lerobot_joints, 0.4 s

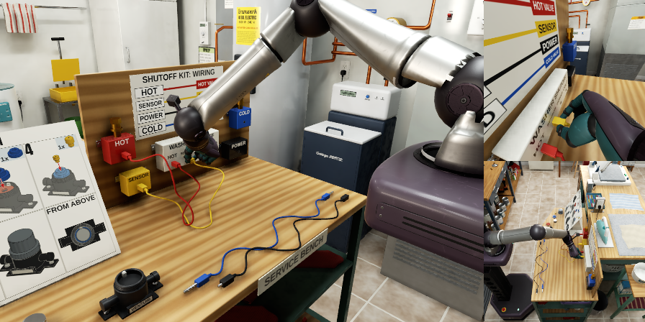R joints 7 70 37 80 74 -68 3, 706 43 96, 63 2 -78, 0 -100 -3, 2, tips 15 35 123, 16 60 125, 7 45 63, -10 43 56, -22 42 51. Torso joints 824. Base. Camera -40 624 467, 64 -68 -37, -72 -69 2
{"j1.pos": 6.7, "j2.pos": 70.1, "j3.pos": 37.3, "j4.pos": 79.9, "j5.pos": 73.8, "j6.pos": -68.4, "j7.pos": 3.0, "grip.pos": 2, "thumb_x.pos": 15.1, "thumb_y.pos": 35.5, "thumb_z.pos": 123.3, "index_x.pos": 16.4, "index_y.pos": 60.0, "index_z.pos": 125.4, "middle_x.pos": 7.0, "middle_y.pos": 44.8, "middle_z.pos": 63.1, "ring_x.pos": -10.1, "ring_y.pos": 43.2, "ring_z.pos": 56.0, "little_x.pos": -22.0, "little_y.pos": 41.6, "little_z.pos": 50.6, "t1.pos": 823.9, "forward.pos": 0.0, "left.pos": 0.0, "turn_left.pos": 0.0}

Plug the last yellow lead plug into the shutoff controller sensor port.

{"j1.pos": 7.0, "j2.pos": 69.5, "j3.pos": 37.3, "j4.pos": 81.1, "j5.pos": 73.5, "j6.pos": -68.3, "j7.pos": 3.7, "grip.pos": 6, "thumb_x.pos": 14.1, "thumb_y.pos": 32.6, "thumb_z.pos": 123.8, "index_x.pos": 15.8, "index_y.pos": 64.1, "index_z.pos": 125.6, "middle_x.pos": 6.9, "middle_y.pos": 44.8, "middle_z.pos": 63.1, "ring_x.pos": -10.2, "ring_y.pos": 43.4, "ring_z.pos": 55.8, "little_x.pos": -21.6, "little_y.pos": 41.6, "little_z.pos": 50.5, "t1.pos": 824.0, "forward.pos": 0.0, "left.pos": 0.0, "turn_left.pos": 0.0}
